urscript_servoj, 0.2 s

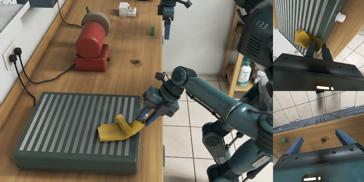R joints 101 51 -89 109 -80 97 -122, 429 -217 171, 0 0 -100, 0 100 0, 110. L joints 82 67 -86 119 -126 72 -25, 510 300 103, 58 8 -81, -81 -12 -58, 24. Torso joints 383. Camera 487 1044 818, 5 -78 -62, -100 -6 0
servoj([1.7685, 0.8975, -1.5534, 1.8993, -1.3973, 1.6928, -2.1278]) # right
rq_move(0) # right
servoj([1.4299, 1.1684, -1.4943, 2.0716, -2.1997, 1.2541, -0.4302]) # left
rq_move(199) # left
set_torso([0.383])

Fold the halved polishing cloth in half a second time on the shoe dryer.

servoj([1.7687, 0.8981, -1.5533, 1.9002, -1.3972, 1.6928, -2.1274]) # right
servoj([1.4380, 1.1758, -1.4875, 2.0856, -2.1895, 1.2667, -0.4309]) # left
